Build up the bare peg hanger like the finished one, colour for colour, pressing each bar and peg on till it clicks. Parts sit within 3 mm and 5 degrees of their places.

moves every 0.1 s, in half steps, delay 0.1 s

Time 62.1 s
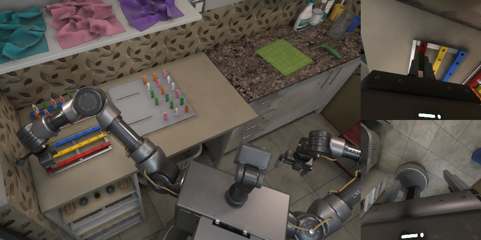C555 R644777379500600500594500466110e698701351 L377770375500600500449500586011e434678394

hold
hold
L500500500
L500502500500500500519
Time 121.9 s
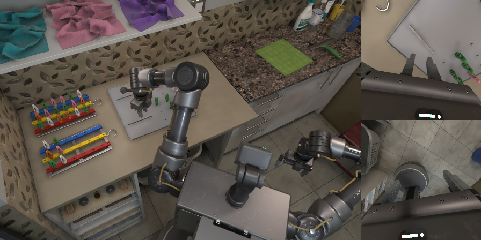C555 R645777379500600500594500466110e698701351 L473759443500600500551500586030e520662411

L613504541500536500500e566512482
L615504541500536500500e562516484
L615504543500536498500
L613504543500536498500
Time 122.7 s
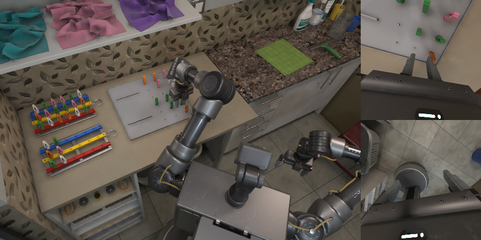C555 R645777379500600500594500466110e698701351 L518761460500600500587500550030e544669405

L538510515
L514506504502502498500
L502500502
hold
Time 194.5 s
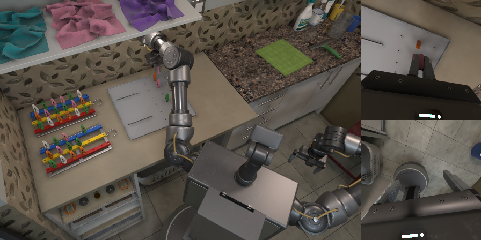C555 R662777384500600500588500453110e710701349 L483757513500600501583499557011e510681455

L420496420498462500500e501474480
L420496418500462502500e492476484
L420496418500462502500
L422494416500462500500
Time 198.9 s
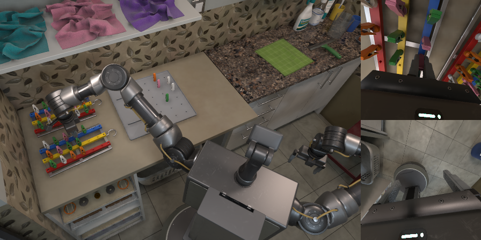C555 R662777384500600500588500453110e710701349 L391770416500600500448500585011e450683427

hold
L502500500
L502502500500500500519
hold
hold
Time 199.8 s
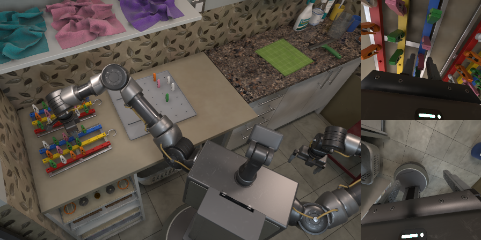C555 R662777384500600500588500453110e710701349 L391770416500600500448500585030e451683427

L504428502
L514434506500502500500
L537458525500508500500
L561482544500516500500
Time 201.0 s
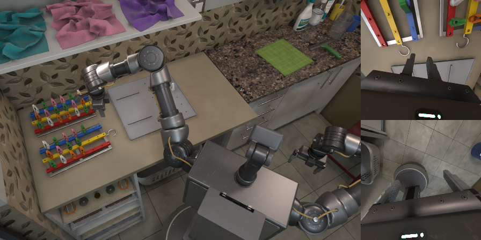C555 R662777384500600500588500453110e710701349 L425757441500600500491500600030e486672444

L594504564500540500500
L596504567500540500500e588494510
L594504564500540498500e580484496
L592502564500540498500e576490496
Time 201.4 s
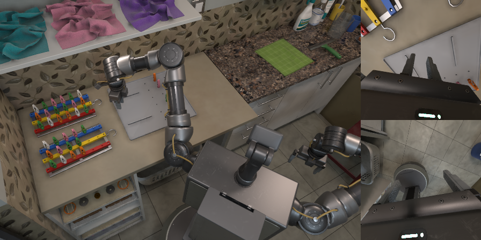C555 R662777384500600500588500453110e710701349 L444758455499600500519500598030e505674449

L590504564500540500500e576506502
L592504568500540500500
L594504568500540500500
L592502564502538498500
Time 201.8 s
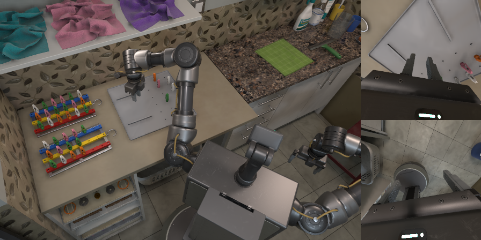C555 R662777384500600500588500453110e710701349 L462759468500600499546501589030e521674449

L592504564502540498500e552500489
L592504564500540500500e544492483
L592504566500540500500e540498487
L592504566502538500500
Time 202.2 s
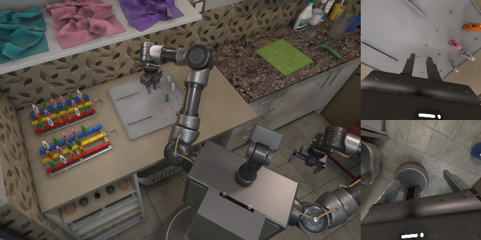C555 R662777384500600500588500453110e710701349 L481760482500600500569501573030e532675448

L592504564502540498500
L586506560500536498500
L571510550500526500500
L551512537500514500500
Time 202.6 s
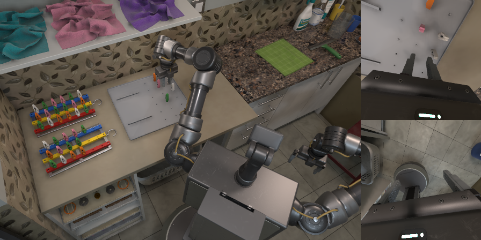C555 R662777384500600500588500453110e710701349 L499761495500600500586500552030e539678448

L526508519
L510504506502502498500
hold
hold
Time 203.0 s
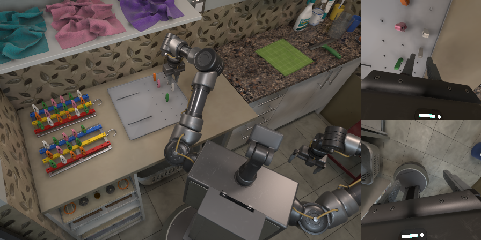C555 R662777384500600500588500453110e710701349 L506762500500600500589500546030e541680449

hold
L500532500
L498562500e510534518
L498566500e508534518
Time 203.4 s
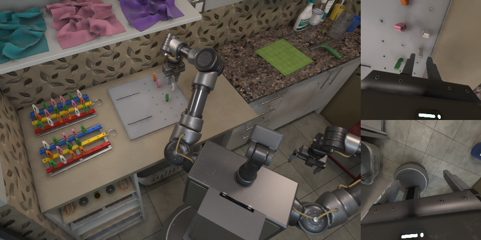C555 R662777384500600500588500453110e710701349 L506763500500600501589500546030e541681449

L498544500
L500522498
L500508498
hold
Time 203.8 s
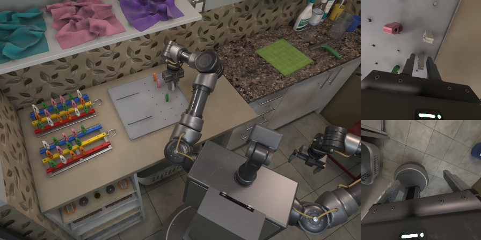C555 R662777384500600500588500453110e710701349 L506774500500600500589500546030e543686452

L500502500
L500500500500500500470
L500500500
hold
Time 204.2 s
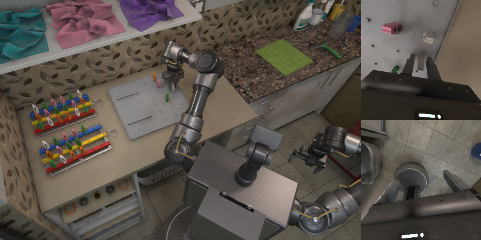C555 R662777384500600500588500453110e710701349 L506775500500600500589500546030e543687452

hold
hold
hold
L500498500
L500490500
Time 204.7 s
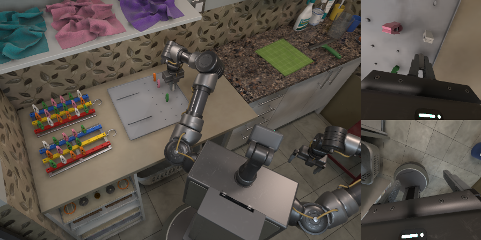C555 R662777384500600500588500453110e710701349 L506775500500600500589500546011e543687452

L498480498
L488466488
L477454473500498500500
L455448451498486500500
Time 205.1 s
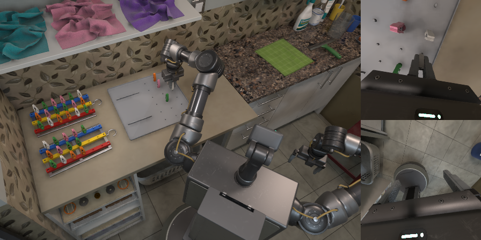C555 R662777384500600500588500453110e710701349 L505770499500600501589500546011e543684451

L438448430498474500500
L428456422500464500500e483456476
L426466420500460500500e479458477
L426482420498460500500e474470487
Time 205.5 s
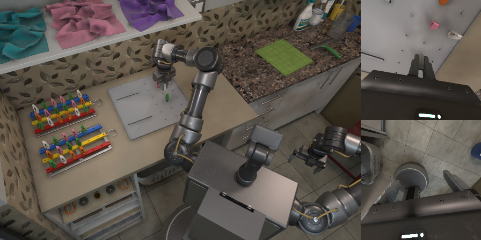C555 R662777384500600500588500453110e710701349 L493760485500600501579499562011e540676447

L426496420498460500500e472484495
L424506420498460502500e468490501
L426506422498460502500
L426504420498460500500
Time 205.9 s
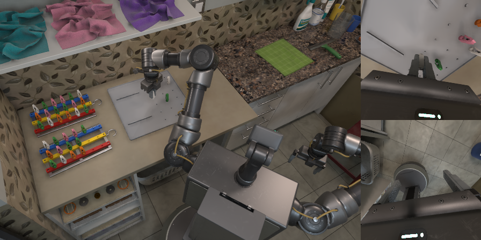C555 R662777384500600500588500453110e710701349 L478759469500600500559500581011e534672445

L426506420500460500500
L426506420500460500500
L426506422498460502500
L426506420498460500500e430488498
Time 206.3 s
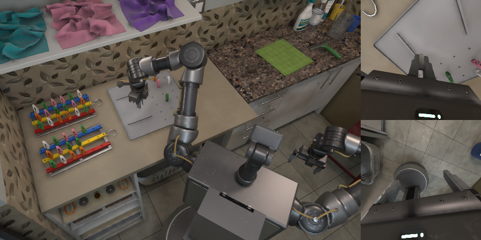C555 R662777384500600500588500453110e710701349 L463760453501600501534499594011e524670446

L426506420498460500500e424488494
L426504420500460500500e420488490
L426504420500460502500e420494490
L428504422500460502500e416494484
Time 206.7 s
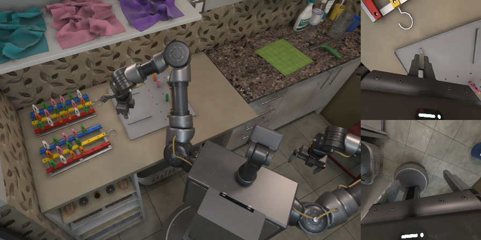C555 R662777384500600500588500453110e710701349 L449761436500600500506500600011e509668445

L428506422498462500500
L426506422498462500500
L426506422500462500500
L428504422500460502500
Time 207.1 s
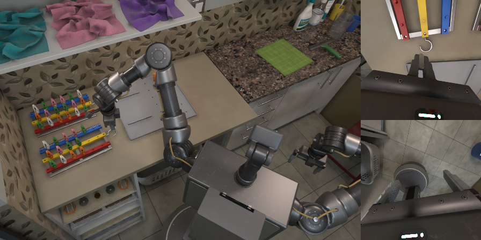C555 R662777384500600500588500453110e710701349 L434763420501600500479500598011e491667440

L428504420500460502500
L430504422500462500500
L436508430500466500500
L451516449498478500500e443508467
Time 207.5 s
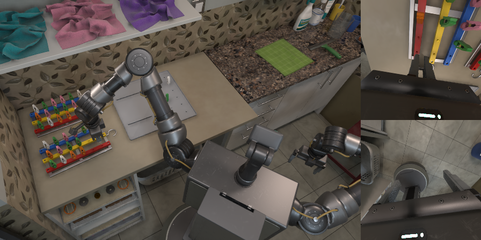C555 R662777384500600500588500453110e710701349 L422763406500600501456500590011e473667432

L469522469
L486516486
L496506496500500502500
hold
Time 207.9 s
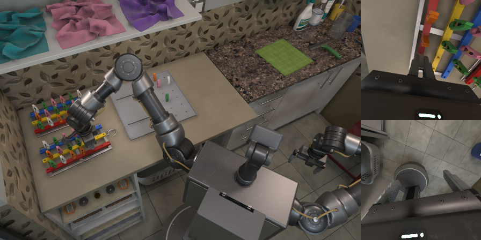C555 R662777384500600500588500453110e710701349 L414767398501600500448500585011e464669427

L502500500
hold
L500502500
L500504500
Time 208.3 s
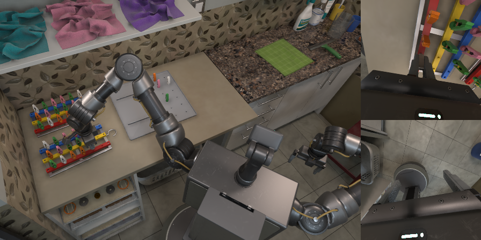C555 R662777384500600500588500453110e710701349 L414767398500600500447500585011e464669427

L500512498
L500522498
L500528500
L502532500
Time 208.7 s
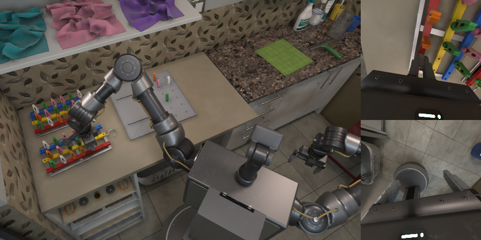C555 R662777384500600500588500453110e710701349 L414769398499600500447500585011e463670428

L502532500
hold
L500520500
L500504500
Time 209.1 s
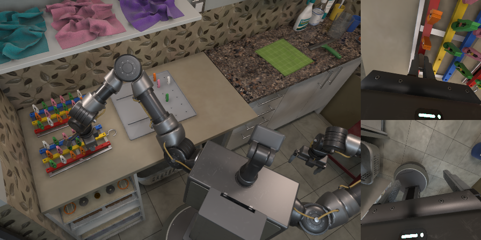C555 R662778384500600500588500453110e710701349 L414770398499600500448499585011e462671428

L502496500
hold
L502494500
hold
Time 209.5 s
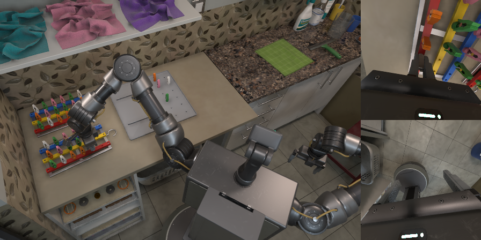C555 R661777384500600500588500453110e710701349 L414770398500600500447500585011e463671428

hold
hold
L500500500
L500502500500500500519
hold
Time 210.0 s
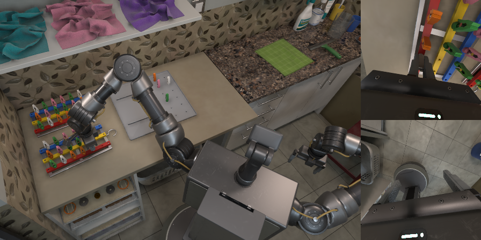C555 R662777384500600500588500453110e710701349 L414770398500600500447500585011e463671428

hold
hold
hold
hold
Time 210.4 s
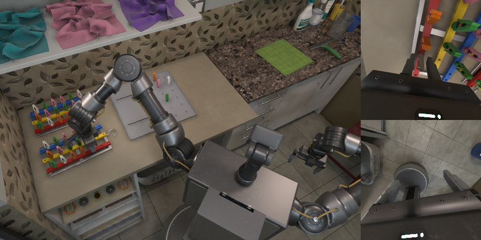C555 R662777384500600500588500453110e710701349 L414770398500600500447500585030e463671428

L500496500
L500470500
L500442500
L504428504
L512436512500502500500
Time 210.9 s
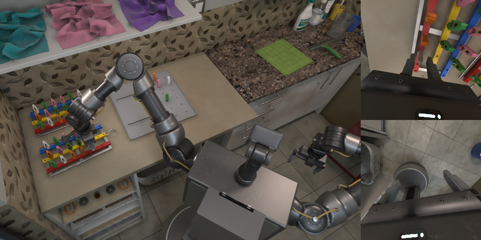C555 R661777384500600500588500453110e710701349 L414764399500600500448500585030e465668427

L525458535500508500500
L540484559500516500500
L552500575500526500500e563498538
L556504583500536500500e567500538
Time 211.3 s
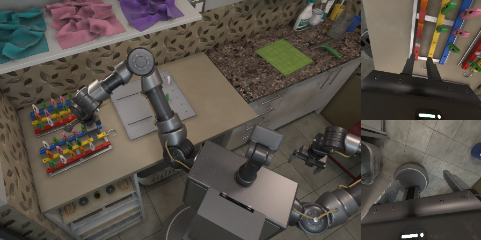C555 R662777384500600500588500453110e710701349 L419755405500600500452500588030e474664430

L558504584500540498500
L558504584500540498500
L558504584502540500500
L558504586502542500500
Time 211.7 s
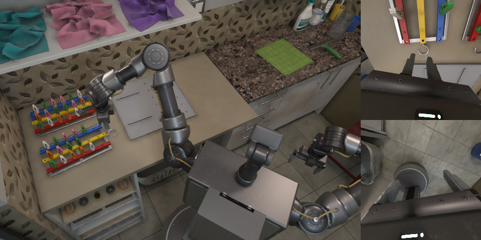C555 R662777384500600500588500453110e710701349 L431756424500600500480500598030e488665438

L558504584500540500500
L558504584500540500500
L558504584500540500500e560508516
L558504584502540498500
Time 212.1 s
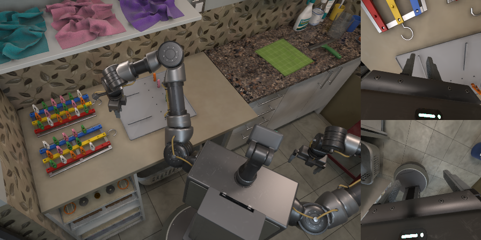C555 R662777384500600500588500453110e710701349 L441757439499600499505501600030e502668444

L556504581502540498500
L558504584502540500500
L558504586500540500500
L558504586500540500500
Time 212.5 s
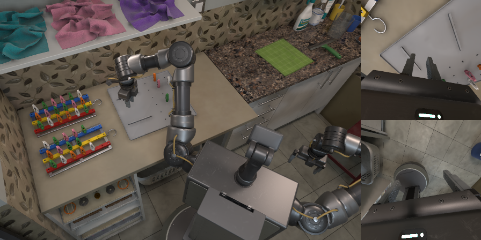C555 R662777384500600500588500453110e710701349 L454758458500600500535500594030e513670447

L558504584500540500500
L558504582502540500500e528512505
L558504584502540498500e522510505
L556504583502540498500e516512506
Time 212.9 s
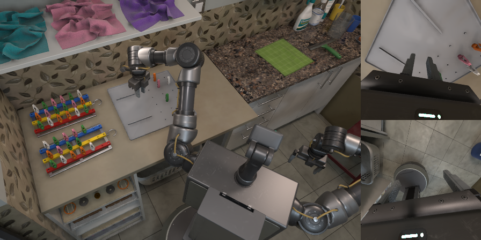C555 R662777384500600500588500453110e710701349 L464759473499600499557501582030e521673449

L556504583500540500500e512518512
L556506583500540500500e508520512
L558506586500540500500e502520514
L556506581502536498500
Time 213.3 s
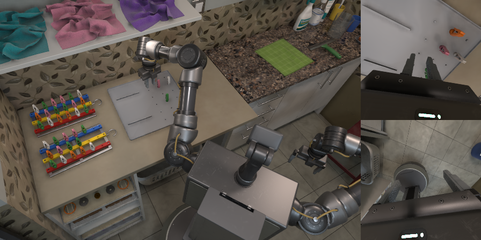C555 R662777384500600500588500453110e710701349 L477760492500600499580501560030e524677451

L544508565502526498500
L533512547502514500500
L517510526502506500500
hold
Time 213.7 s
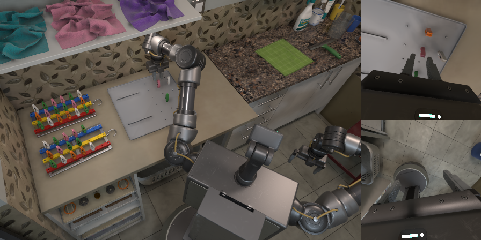C555 R662777384500600500588500453110e710701349 L486762505500600500589500546030e522681454

hold
L498498498500500500500
hold
L500500500
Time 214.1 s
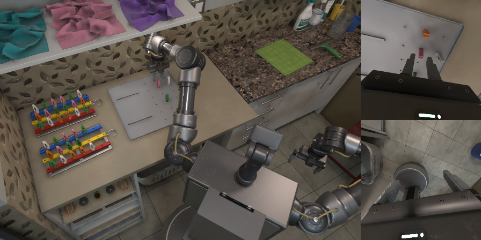C555 R662777384500600500588500453110e710701349 L486762505500600500589500546030e522681454

L500518500
L500550500
L500566500
L500554502
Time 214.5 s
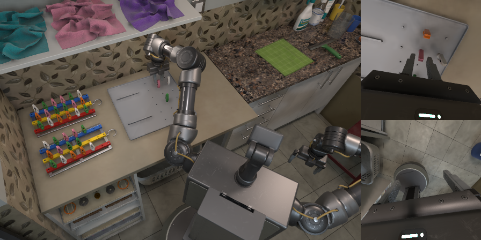C555 R662777384500600500588500453110e710701349 L486768505500600500589500546030e523684456

L500532500
L500514498
hold
L500500500
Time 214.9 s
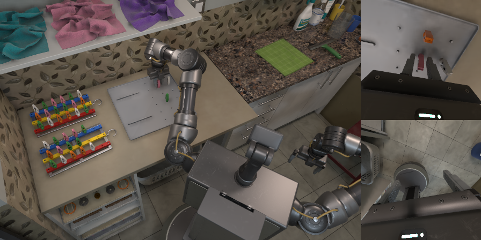C555 R662777384500600500588500453110e710701349 L486775505500600500589500546030e525689458

L500500500500500500470
hold
hold
hold
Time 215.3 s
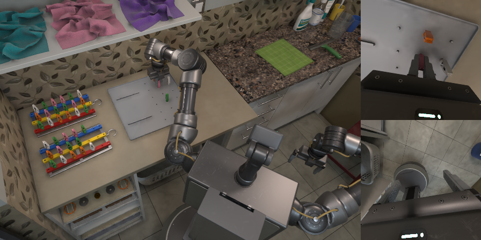C555 R662777384500600500588500453110e710701349 L486775505500600500589500546011e525689458

hold
L500490500
L498480498
L488472488
L477472473500498500500
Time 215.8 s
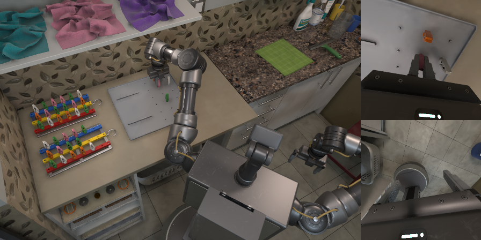C555 R662777384500600500588500453110e710701349 L486773505500600500589500546011e524688458

L459478453500486500500e494472486
L448490437500472500500e490474486
L438494426498464500500
L438496424498462500500
